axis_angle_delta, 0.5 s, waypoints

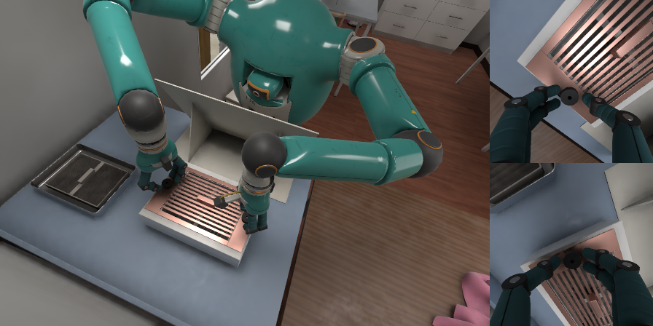R 563 -89 96, -1 -1 -100, -95 31 1, 32, tips 0 -24 145, 12 24 146, -12 25 146. L 545 136 96, -1 -1 -100, -69 -73 1, 31, tips 0 25 145, 12 -24 147, -12 -24 146. Base. Camera 779 188 606, -58 -20 -79, -44 89 10

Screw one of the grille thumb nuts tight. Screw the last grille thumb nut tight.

right position: -0.1 0.2 0.0; rotation: 0.01 0.01 1.00 63.8; thumb: 0.0 0.1 0.0; index: 0.0 0.0 0.0; middle: 0.0 0.0 0.0
left position: 0.3 -0.1 0.0; rotation: 0.00 0.01 1.00 65.0; gripper: 3.2; thumb: 0.0 0.0 0.0; index: 0.0 0.0 -0.1; middle: 0.0 -0.1 0.0
base: -0.1 0.0 0.0
